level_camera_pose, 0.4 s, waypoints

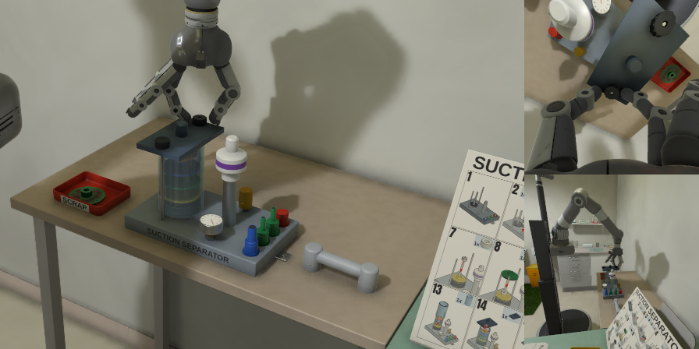R -85 571 1311, 0 100 0, -100 0 -2, 33, tips 0 -30 176, 30 123 158, 0 27 178, -30 120 161. Base. Camera 782, 3 47 88, 100 -6 0
R479643578500600500400500498033t500500500i500500500m500500500r500500500 B500500500

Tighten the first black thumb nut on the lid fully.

R479643578501600500400501498024t500508500i500502498m500492500r500504496
